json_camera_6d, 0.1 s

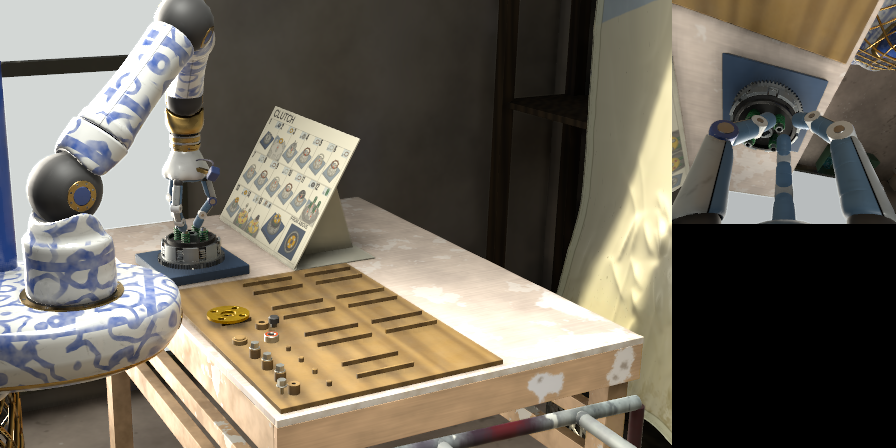R -297 -5 2083, -2 96 29, -97 5 -24, 23, tips 0 -19 147, 17 10 147, -17 9 147. Base. Camera 708, 1 -96 -29
{"arm": {"position": [-0.297, -0.005, 2.083], "rotation": [0.243, 0.284, -0.928, -0.970, 0.053, -0.238], "gripper": 0.023, "thumb": [0.000, -0.019, 0.147], "index": [0.017, 0.010, 0.147], "middle": [-0.017, 0.009, 0.147]}, "base": [0.000, 0.000, 0.000]}

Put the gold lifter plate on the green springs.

{"arm": {"position": [-0.283, 0.004, 2.050], "rotation": [0.242, 0.281, -0.929, -0.970, 0.050, -0.237], "gripper": 0.048, "thumb": [0.000, -0.034, 0.147], "index": [0.030, 0.017, 0.147], "middle": [-0.030, 0.018, 0.147]}, "base": [0.000, 0.000, 0.000]}
